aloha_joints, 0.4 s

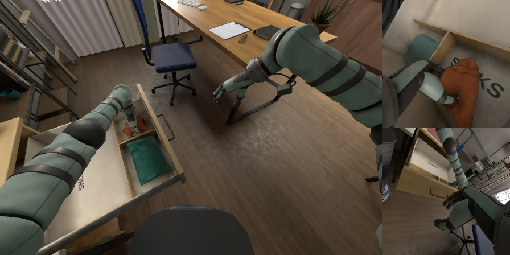R joints 76 62 -42 106 127 -86 -1, 511 -121 912, 0 0 -100, 11 99 0, 38, tips 13 14 104, 18 64 105, 3 64 105. L joints 73 28 -34 19 95 -112 -126, 611 314 622, 28 9 -95, 90 31 30, 47, tips 12 -9 104, 18 -69 105, 3 -69 105. Torso joints 139. Base. Head 0 42. Camera 215 0 1231, 53 0 -84, 0 -100 0
[1.277, 0.483, -0.594, 0.329, 1.666, -1.949, -2.198, 0.59, 0.012, -0.009, 0.104, 0.018, -0.069, 0.105, 0.003, -0.069, 0.105, 1.330, 1.084, -0.741, 1.854, 2.216, -1.500, -0.018, 0.47, 0.013, 0.014, 0.104, 0.018, 0.064, 0.105, 0.003, 0.064, 0.105, 0.139, 0.000, 0.000, 0.000, -0.001, 0.732]

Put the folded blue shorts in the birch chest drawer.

[1.292, 0.484, -0.597, 0.314, 1.685, -1.978, -2.188, 0.58, 0.013, -0.010, 0.104, 0.017, -0.069, 0.105, 0.003, -0.070, 0.105, 1.330, 1.085, -0.741, 1.855, 2.216, -1.501, -0.017, 0.47, 0.013, 0.014, 0.104, 0.018, 0.064, 0.105, 0.003, 0.064, 0.105, 0.139, 0.000, 0.000, 0.000, -0.001, 0.732]
